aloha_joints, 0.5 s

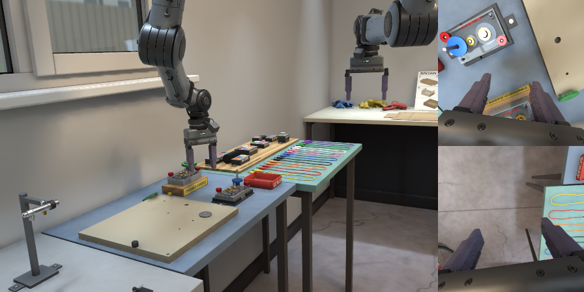R joints 16 -5 -17 81 -1 -98 19, 508 -95 1099, 0 0 -100, 0 100 0, 94. L joints -15 9 18 81 -35 -66 63, 281 379 907, -2 -2 -100, -72 69 0, 64. Torso joints 763. Base. Camera -828 -188 1239, 89 40 -21, 40 -91 -6
[-0.262, 0.155, 0.316, 1.407, -0.618, -1.158, 1.105, 0.68, 0.283, -0.091, -0.294, 1.406, -0.015, -1.704, 0.323, 1.00, 0.763, 0.000, 0.000, 0.000]

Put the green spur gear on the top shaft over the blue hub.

[-0.229, 0.147, 0.615, 1.235, -0.635, -1.091, 1.167, 0.68, 0.283, -0.091, -0.295, 1.407, -0.015, -1.704, 0.324, 1.00, 0.763, 0.000, 0.000, 0.000]
